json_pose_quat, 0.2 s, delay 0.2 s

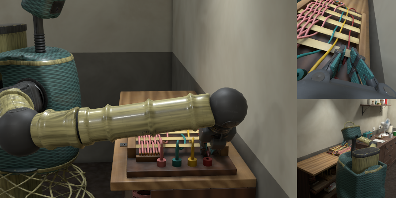R 802 -376 50, -26 70 -67, 94 34 0, 16. Base. Camera 925 -1334 432, -28 92 -26, 96 29 0
{"arm": {"position": [0.802, -0.376, 0.050], "rotation": [0.334, -0.523, -0.749, -0.233], "gripper": 0.016}, "base": [0.000, 0.000, 0.000]}

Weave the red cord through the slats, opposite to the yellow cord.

{"arm": {"position": [0.801, -0.374, 0.048], "rotation": [0.332, -0.523, -0.749, -0.232], "gripper": 0.000}}
